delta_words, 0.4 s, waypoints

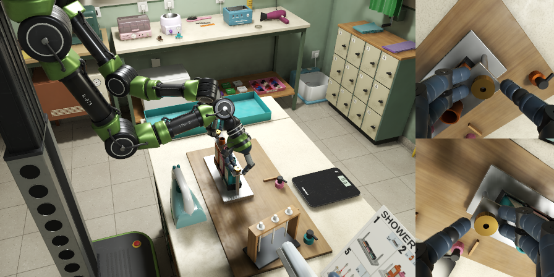R 83 839 955, -1 100 0, -78 -1 63, 31, tips 0 -25 145, 12 24 147, -12 23 147. L 13 839 1188, -1 100 0, 51 1 86, 35, tips 0 27 145, 12 -25 146, -12 -26 146. Base. Camera 1006, -2 59 81, 100 3 0

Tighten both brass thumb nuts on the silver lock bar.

R right 1 up 1 away 2 ccw 36 close 6t500504499i500496499m500496499 L right 4 near 2 ccw 36 tipright 1 close 18t500488497i500510498m500510498 B500500500
